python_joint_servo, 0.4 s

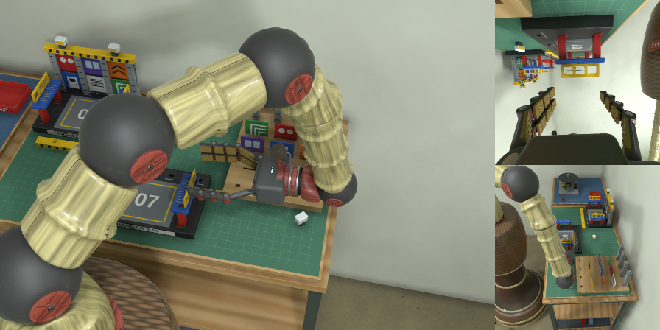R joints 45 47 32 82 48 98 13, 460 -124 165, 3 100 -9, -100 3 -1, 95. Torso joints 289. Base. Camera -283 -338 1094, 64 10 -76, 16 -99 1
arm.servo_j([0.779, 0.826, 0.550, 1.432, 0.833, 1.709, 0.222])
arm.gripper.move(0.095)
torso.move(0.289)
base.move(0.000, 0.000, 0.000)

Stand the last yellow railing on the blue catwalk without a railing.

arm.servo_j([0.773, 0.712, 0.509, 1.436, 0.758, 1.514, 0.329])
arm.gripper.move(0.055)
